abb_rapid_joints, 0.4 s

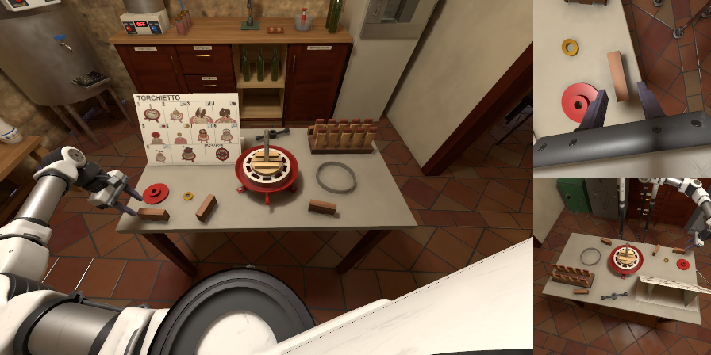R joints -69 83 93 71 75 93 110, 727 271 99, -14 -34 -93, -93 37 1, 46. Torso joints 684. Base. Camera 242 -25 690, 60 -21 -77, -33 -95 0
MoveAbsJ [-69.4,83.2,92.7,70.8,75.4,92.9,109.9], vmax, fine, tool0;
g_MoveTo 46.1;
Set_torso [684.1];
Set_base [0.0,0.0,0.0];

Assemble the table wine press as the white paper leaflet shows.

MoveAbsJ [-68.4,82.5,93.3,69.2,76.1,92.2,110.9], vmax, fine, tool0;
